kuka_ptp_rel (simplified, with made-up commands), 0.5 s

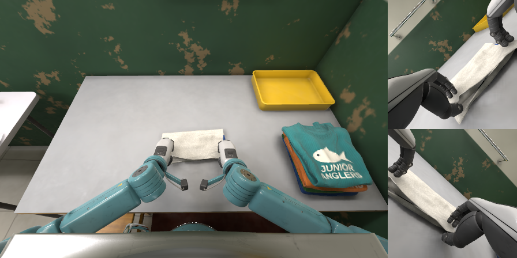R joints 12 27 -58 119 -27 -77 68, 392 -100 27, 25 0 -97, 97 -5 25, 25, tips 15 27 124, 21 67 126, 4 67 125. L joints 12 25 -55 118 -25 -73 61, 399 89 26, 24 0 -97, -97 4 -24, 25, tips 15 -27 124, 21 -67 125, 4 -67 125. Torso joints 330. Base. Head 0 56. Camera 131 0 594, 56 0 -83, 0 -100 0

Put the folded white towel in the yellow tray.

R: PTP_REL {A1 1.58, A2 -0.43, A3 0.98, A4 2.80, A5 7.94, A6 -6.06, A7 -3.59}
R: GRIP(30.9)
R: SET_thumb({thumb_x -0.1, thumb_y -1.8, thumb_z 0.0})
R: SET_index({index_x 0.0, index_y 2.4, index_z 0.0})
R: SET_middle({middle_x -0.1, middle_y 3.3, middle_z 0.1})
L: PTP_REL {A1 1.07, A2 0.31, A3 0.98, A4 3.28, A5 8.13, A6 -4.95, A7 -4.71}
L: GRIP(31.4)
L: SET_thumb({thumb_x 0.0, thumb_y 2.8, thumb_z -0.1})
L: SET_index({index_x 0.0, index_y -2.1, index_z 0.0})
L: SET_middle({middle_x 0.0, middle_y -2.1, middle_z 0.0})
